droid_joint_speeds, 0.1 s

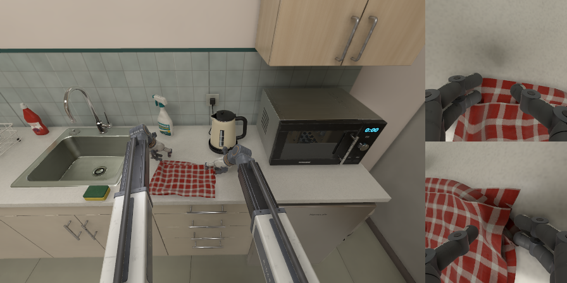R joints -15 84 189 33 -61 80, 700 126 33, 26 56 -79, 33 -82 -47, 41, tips 0 -30 145, 12 29 146, -12 28 146. L joints 24 88 229 19 -72 75, 735 395 50, 38 -17 -91, 17 -95 25, 33, tips 0 26 145, 12 -24 147, -12 -25 147. Torso joints 691. Camera 46 15 763, 76 13 -63, 16 -99 0

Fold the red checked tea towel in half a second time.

[0.00, 0.00, 0.000, 0.00, 0.00, 0.00, 0.65, 0.000, 0.000, 0.000, 0.000, 0.000, 0.000, 0.000, 0.000, 0.000, -0.18, 0.03, -0.017, 0.23, -0.05, 0.13, 0.81, 0.000, 0.000, 0.000, 0.000, 0.013, 0.000, 0.000, 0.019, 0.008, 0.000]
